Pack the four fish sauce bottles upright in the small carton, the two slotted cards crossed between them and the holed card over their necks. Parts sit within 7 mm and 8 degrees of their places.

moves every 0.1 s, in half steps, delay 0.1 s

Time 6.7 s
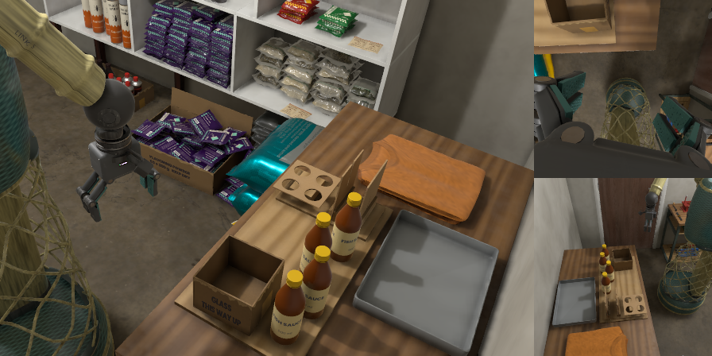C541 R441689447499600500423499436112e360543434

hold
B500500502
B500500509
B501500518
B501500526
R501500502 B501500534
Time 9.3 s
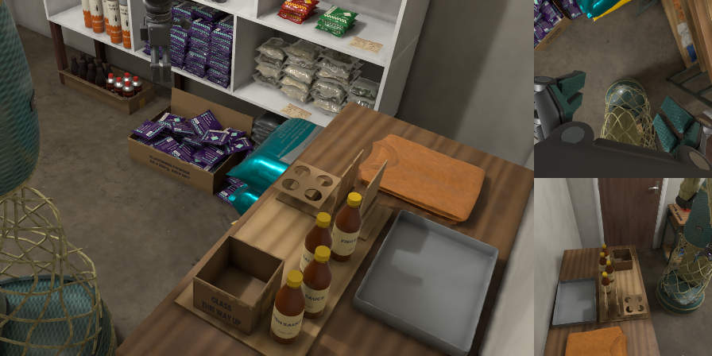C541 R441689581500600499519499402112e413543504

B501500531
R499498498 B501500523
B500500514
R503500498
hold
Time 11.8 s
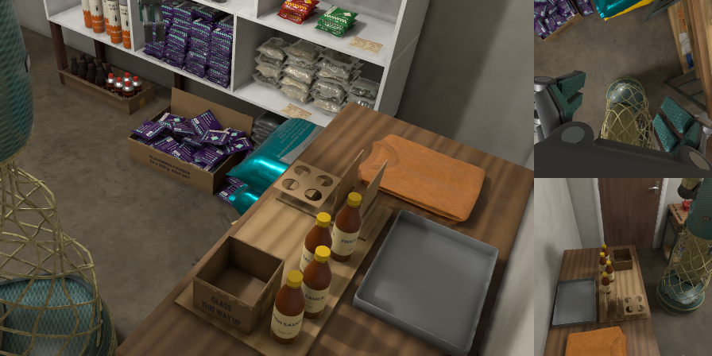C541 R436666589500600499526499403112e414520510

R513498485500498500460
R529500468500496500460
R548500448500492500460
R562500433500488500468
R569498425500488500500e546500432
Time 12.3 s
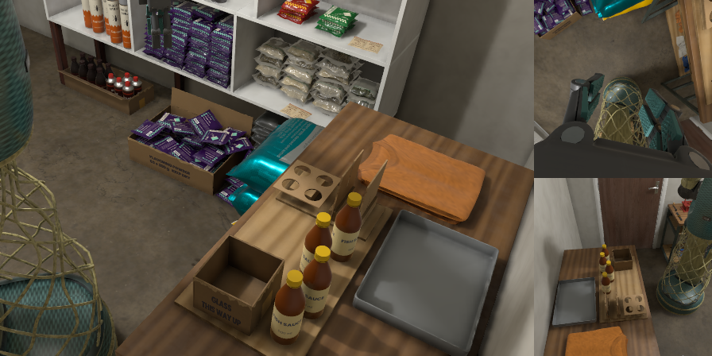C541 R445666578500600500532500405058e420520501

R572500423500488500500e547502429
R572500423499488498500e542504430
R572500423499488498500
R572498423499488498500
R572498423499488498500
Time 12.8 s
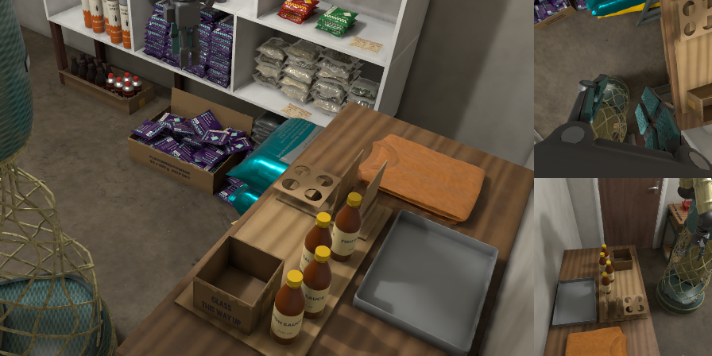C541 R465666556500600500543500410057e432521480

R570500424499488498500
R572500423499488498500e533516424
R572500423500488500500
R572498423500488500500
R572498423499488498500
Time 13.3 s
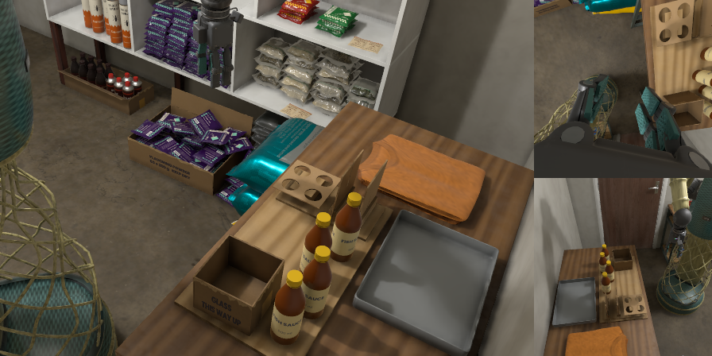C541 R485666535499600500553501415057e441526458

R570500424499488498500e522524430
R571500425499488498500e523526427
R572500423499488498500e519528433
R572498423499488498500e516528435
R570498424499488498500e515530438
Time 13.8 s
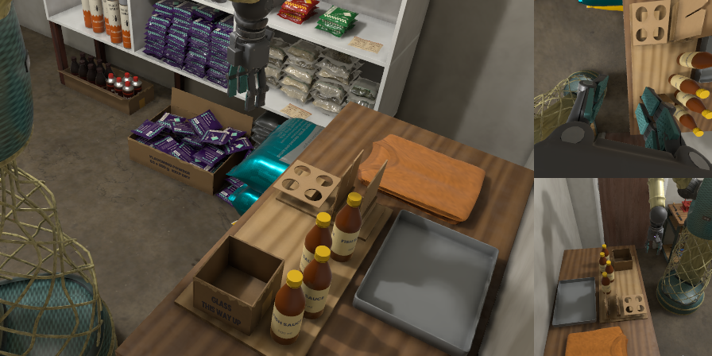C541 R504666513500600500563500422057e447534438

R570498424499488498500e515530441
R570500424499488498500e515532443
R572500423499488498500e513534447
R572500423500488500500e512534450
R570504424500490500500e515538453
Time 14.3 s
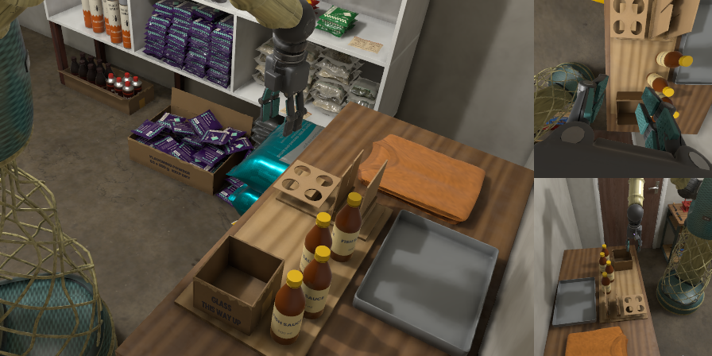C541 R524666491500600500572501430057e451543421

R569508425499490498500e516540458
R568518428499488498500e518542464
R567530429499488498500e523546470
R562546433499488498500e526550475
R555562440499488498500e531554481
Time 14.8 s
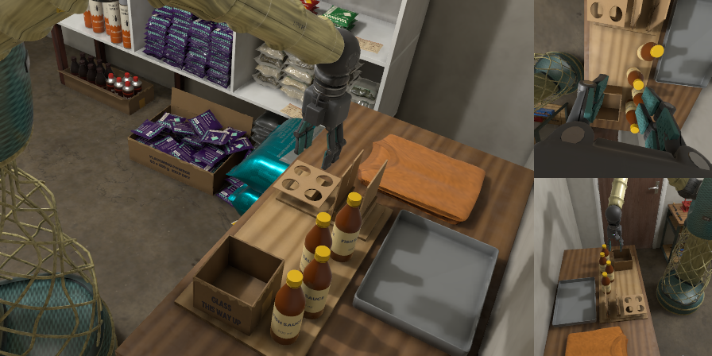C541 R543673470499600500579501439057e456556411

R543578454499488498500e534556489
R531588469499488498500
R518584484500490497500
R506570495500492497500
R500544500499494498500
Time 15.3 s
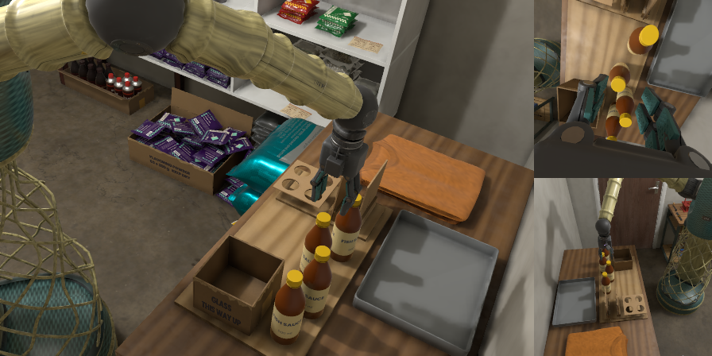C541 R550695462500600500585500447057e465570410

R498520501
R498506504
R498502504
hold
hold
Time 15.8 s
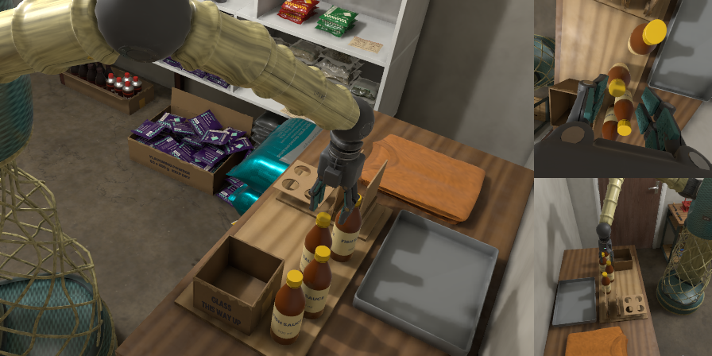C541 R550698462500600500585500448057e466572411

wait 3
R500496503
hold
hold
R498500501
hold
R497502502
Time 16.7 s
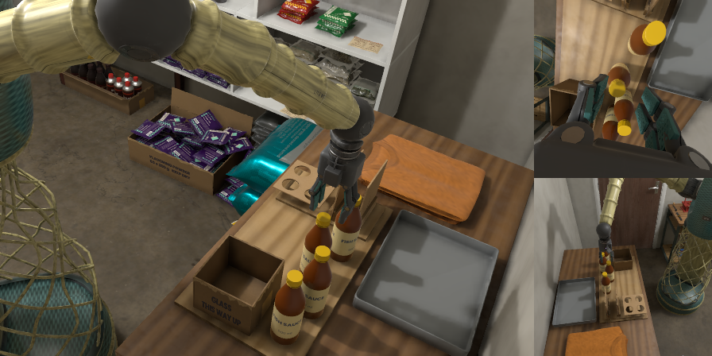C541 R550698462500600500585500448057e466571411

R490510503
R485522504e502510493
R487530503e506514498
R491536502e509514506
R496534501e509514506
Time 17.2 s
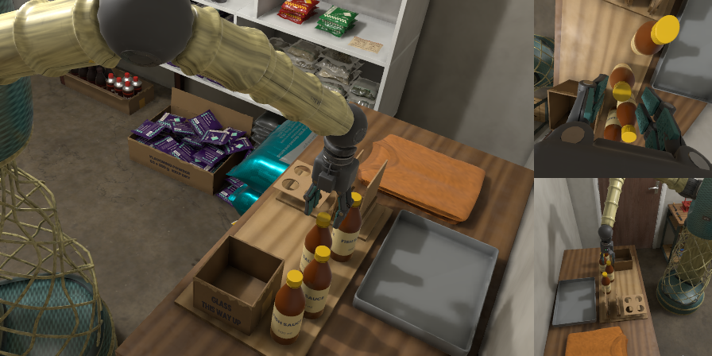C541 R548704463500600500585500448057e467574411

R497524502e508512504
R498510501
R498502501
hold
hold
R500500503500500500460
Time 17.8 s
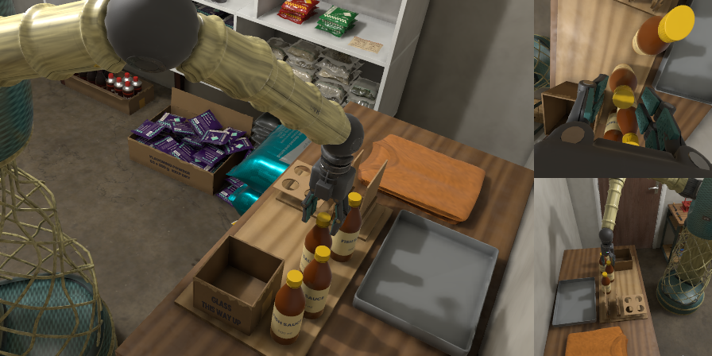C541 R547708463500600500585500448057e468575412

R498498501500500500460
R498498501500500500460
R500498500500500500468
hold
hold
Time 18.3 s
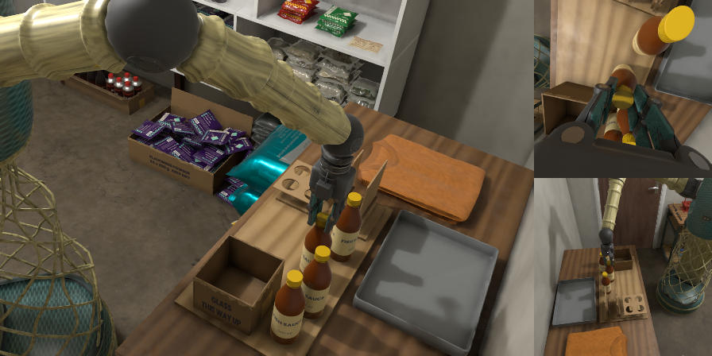C541 R548708463500600500585500448029e468576411

R498488501
R498468501
R496434501
R490404500e466454478
R475388494e454448467
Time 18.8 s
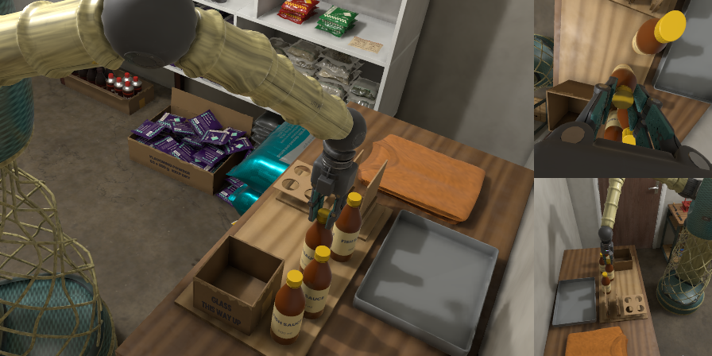C541 R547699462499600500585500448029e464569409

R460390488
R445404477
R427420470
R413438466e424460437
R404454463e423472433
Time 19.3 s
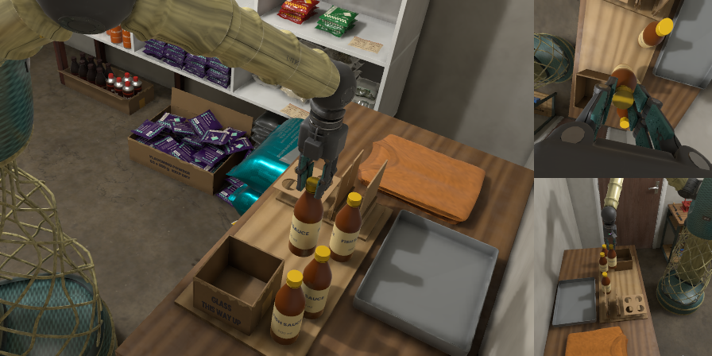C541 R533675457500600500585500448029e445555396

R398470459e422478434
R397482458e421482437
R396492459e423488438
R396494459e421494440
R404498463e426498446
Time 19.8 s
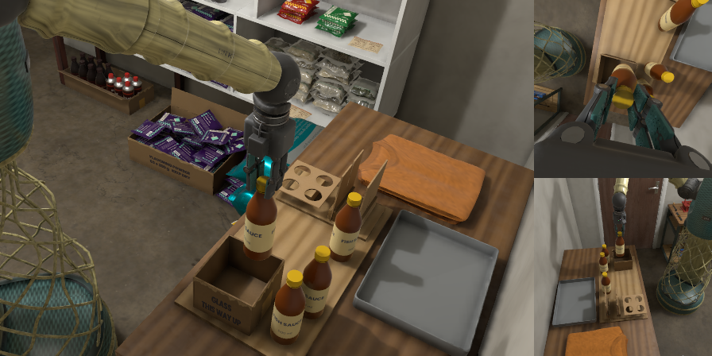C541 R505670446501600500585499448029e423550378

R416504469e439502456
R441508479
R470508490
R490504497
R497500500
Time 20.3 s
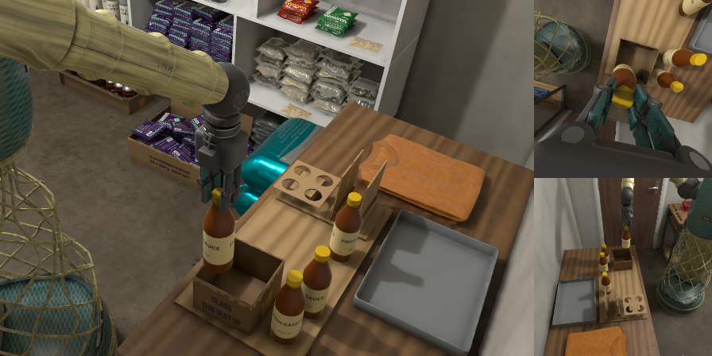C541 R490673439500600500585500448029e414550372

hold
hold
hold
hold
R500510503
